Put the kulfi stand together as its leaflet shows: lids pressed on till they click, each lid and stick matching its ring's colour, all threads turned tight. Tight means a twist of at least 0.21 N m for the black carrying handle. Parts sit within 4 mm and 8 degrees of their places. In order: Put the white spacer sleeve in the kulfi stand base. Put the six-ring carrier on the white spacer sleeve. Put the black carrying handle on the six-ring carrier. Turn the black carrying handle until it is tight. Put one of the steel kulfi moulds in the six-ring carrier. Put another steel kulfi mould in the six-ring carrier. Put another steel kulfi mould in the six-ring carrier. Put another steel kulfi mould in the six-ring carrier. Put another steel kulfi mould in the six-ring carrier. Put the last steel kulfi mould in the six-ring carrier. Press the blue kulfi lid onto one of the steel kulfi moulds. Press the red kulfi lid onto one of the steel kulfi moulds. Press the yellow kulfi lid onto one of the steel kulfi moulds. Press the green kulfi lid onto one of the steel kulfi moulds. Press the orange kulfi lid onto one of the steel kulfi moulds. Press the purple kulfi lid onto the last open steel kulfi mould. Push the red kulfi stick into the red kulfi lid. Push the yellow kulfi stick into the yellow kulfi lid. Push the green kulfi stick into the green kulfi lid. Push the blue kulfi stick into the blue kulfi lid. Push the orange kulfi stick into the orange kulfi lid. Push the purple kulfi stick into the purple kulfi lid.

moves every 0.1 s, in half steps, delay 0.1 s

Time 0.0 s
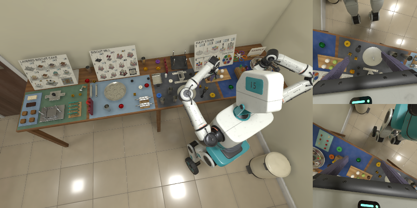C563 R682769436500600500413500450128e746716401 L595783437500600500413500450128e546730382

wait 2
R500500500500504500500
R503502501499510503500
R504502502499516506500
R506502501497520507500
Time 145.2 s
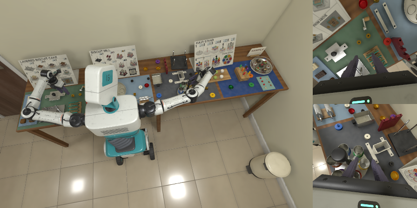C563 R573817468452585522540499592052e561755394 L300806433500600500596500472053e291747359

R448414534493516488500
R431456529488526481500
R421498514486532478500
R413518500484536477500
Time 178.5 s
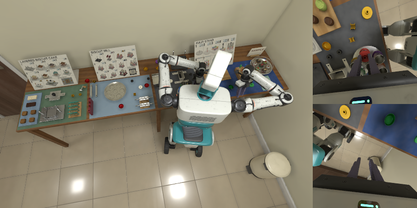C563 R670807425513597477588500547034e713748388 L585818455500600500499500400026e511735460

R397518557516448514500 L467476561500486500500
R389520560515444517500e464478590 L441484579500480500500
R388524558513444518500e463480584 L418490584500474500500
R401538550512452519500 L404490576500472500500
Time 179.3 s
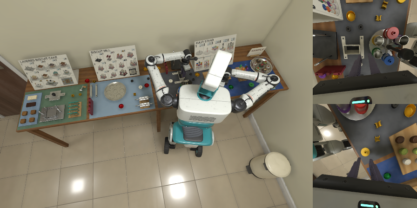C563 R632824444501600499541500591034e700748419 L552811484500600499534499406026e482736452

R495540503 L381490539500470500500e429508457
R500524500501500502500 L380492535501470502500e435508456
R500514500 L378492531501470502500e446508458
L378490531501470502500e450510458
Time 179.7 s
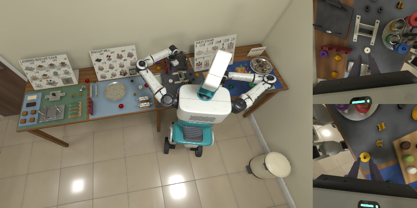C563 R631831445501600500539500592034e700751420 L529809491501600500552500415026e470737445

L380492530499472503500e461508463
L394492526498474501500
L412494522500478500500
L437496516501486502500
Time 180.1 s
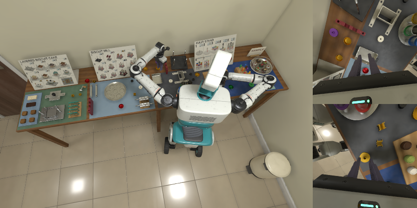C563 R631832445500600500539500592034e700751419 L503807498501600499569499428026e460739436

L460498511501490502500
L482498504
hold
L500500500
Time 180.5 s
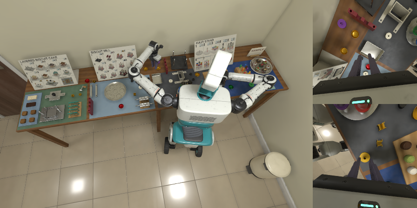C563 R631832445500600500539500592034e700751419 L493806501501600500575499434026e458740434

hold
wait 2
R500512500
R497524499
R497534499
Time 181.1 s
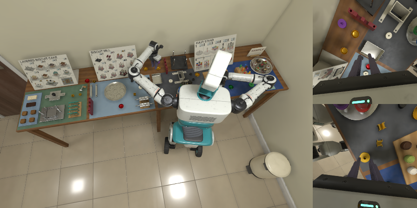C563 R631833445500600500539500592034e700752420 L493806501500600500575500434026e458740434

R498536501
R500528500
R500518500
hold
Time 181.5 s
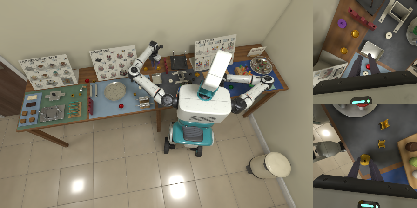C563 R630840445500600500539500592034e699755421 L493806501500600500575500434026e458740434

hold
R500500500501500502466
hold
R500500500500500500500
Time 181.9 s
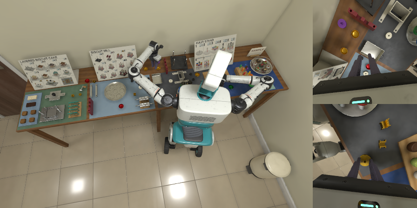C563 R630841445500600500539500592034e699756420 L493806501500600500575500434026e458740434

hold
hold
hold
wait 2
R500484500
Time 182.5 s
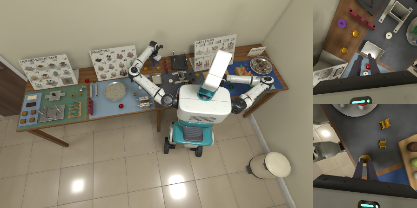C563 R630841445500600500539500592014e699756421 L493806501500600500575500434026e458740434

R500464500e499476498
R495436503
R485414507
R464400513
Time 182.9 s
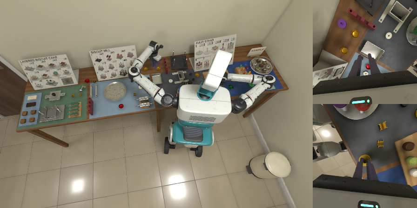C563 R630833445500600501539500592014e699751420 L493806501500600500575500434026e458740434

R441398523
R417414533e427446564
R398436540e406454573
R387458545e393468571
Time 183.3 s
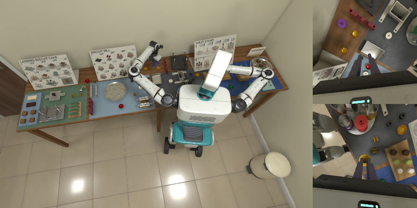C563 R615810451500600500539500592014e684738434 L493806501500600500575500434026e458740434

R382474545e388480563
R390484543
R407492537
R442510524
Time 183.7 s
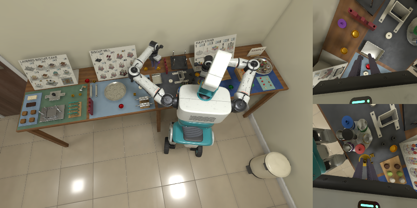C563 R590805461501600499539500592014e661735445 L493806501500600500575500434026e458740434

R475524513
R494524506
R498516501
R500508500
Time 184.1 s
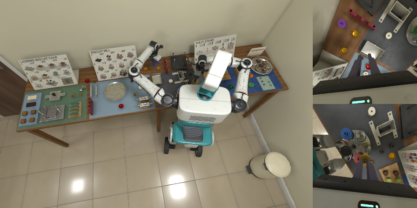C563 R585808463500600500539500592014e658737447 L493806501500600500575500434026e458740434

hold
hold
hold
hold
R489502505
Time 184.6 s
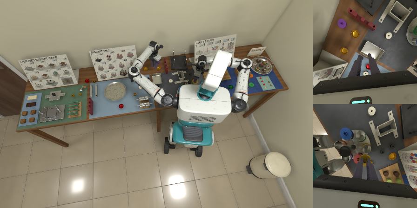C563 R585809463500600500539500592014e658738447 L493806501500600500575500434026e458740434

R474504511
R464510518
R461518520
R471524514
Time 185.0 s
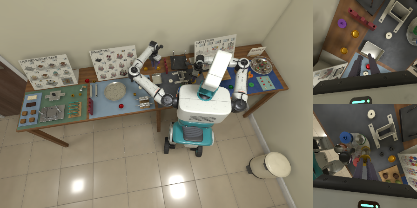C563 R579811466500600500539500592014e650739449 L493806501500600500575500434026e458740434

R484528508
R492526503
R497524499
R500520500
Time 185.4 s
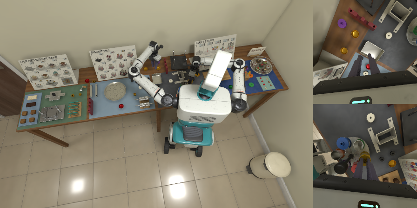C563 R575816468500600500539500592014e648742450 L493806501500600500575500434026e458740434

R501518502
R500516500
R502516499
R502518499
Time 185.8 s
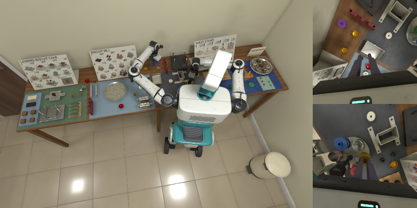C563 R575820468500600501539500592014e648744450 L493806500500600500575500434026e458740434

R502524499
R502526499
hold
hold
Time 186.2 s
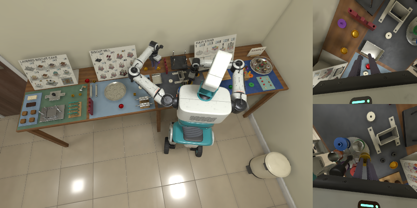C563 R575820468499600501539499592014e648744450 L493806500500600500575500434026e458740434

R502512499
R502502499497500499512
R502498499
hold
hold
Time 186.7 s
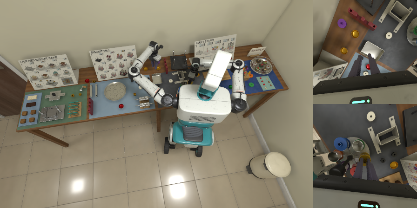C563 R575820468500600500539500592014e648744450 L493807501500600500575500434026e458740434

R500498500
R501486502
R507472500500500500508
R539472502501504502500
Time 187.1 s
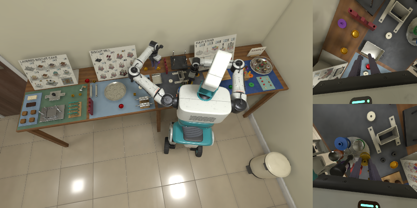C563 R576818468500600500539500592034e649742450 L493806501500600500575500434026e458740434

R575478503502508503500
R605488505502510503500e605490468
R622498507502512503500e612496456
R626500506502512503500e614506445
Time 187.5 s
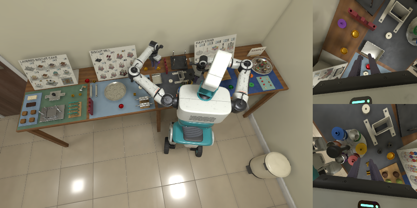C563 R594814468497600502545500589034e670740443 L493806501500600500575500434026e458740434

R628500505501512502500e606506436
R630500504499512503500
R629500507500512504500
R629502507502512503500
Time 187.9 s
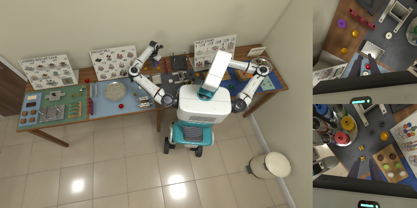C563 R619814469494600503552500585034e688742431 L493806501500600500575500434026e458740434

R628502505503514501500
R629500507503514501500
R629498507502512503500e546508419
R629500507502512503500
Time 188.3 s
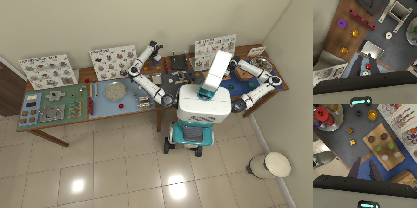C563 R651814471491599507561500579034e707747407 L493806501500600500575500434026e458740434

R629500507504512502500
R629500507503514501500
R629500507503514501500
R629500507504512502500
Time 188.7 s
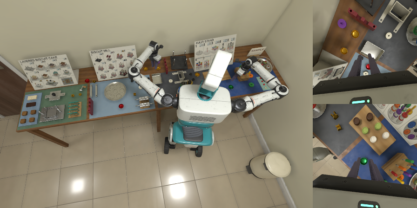C563 R679814472489599510569500573034e712750393 L493806501500600500575500434026e458740434

R629500507504512502500
R629500507504514502500
R626504506503514501500
R617516507503512501500
